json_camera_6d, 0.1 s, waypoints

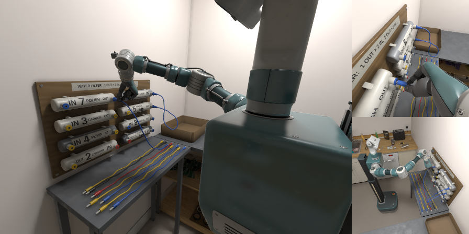R -277 -88 801, -59 75 30, 51 6 86, 0, tips 15 38 126, 16 54 126, 6 45 63, -10 41 57, -22 41 51. Base. Camera 505, 5 -96 -27
{"arm": {"position": [-0.277, -0.088, 0.801], "rotation": [-0.623, -0.663, 0.415, 0.508, 0.060, 0.859], "gripper": 0.000, "thumb": [0.015, 0.038, 0.126], "index": [0.016, 0.054, 0.126], "middle": [0.006, 0.045, 0.063], "ring": [-0.010, 0.041, 0.057], "little": [-0.022, 0.041, 0.051]}, "base": [0.000, 0.000, 0.000]}

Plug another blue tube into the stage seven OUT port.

{"arm": {"position": [-0.284, -0.088, 0.803], "rotation": [-0.630, -0.665, 0.401, 0.493, 0.056, 0.868], "gripper": 0.000, "thumb": [0.018, 0.071, 0.110], "index": [0.022, 0.023, 0.111], "middle": [0.006, 0.045, 0.064], "ring": [-0.010, 0.043, 0.056], "little": [-0.021, 0.041, 0.051]}, "base": [0.000, 0.000, 0.001]}
